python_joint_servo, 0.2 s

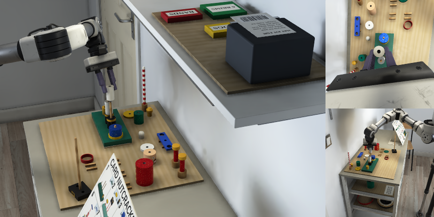R joints 41 107 -98 111 -95 100 143, 722 0 190, 13 -48 -87, -97 -24 0, 27. Torso joints 678. Base. Camera 351 -1685 1044, 28 83 -48, 95 -32 -1
arm.servo_j([0.720, 1.869, -1.716, 1.931, -1.655, 1.753, 2.496])
arm.gripper.move(0.027)
torso.move(0.678)
base.move(0.000, 0.000, 0.000)

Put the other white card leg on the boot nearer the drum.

arm.servo_j([0.716, 1.860, -1.728, 1.933, -1.663, 1.750, 2.510])
arm.gripper.move(0.025)
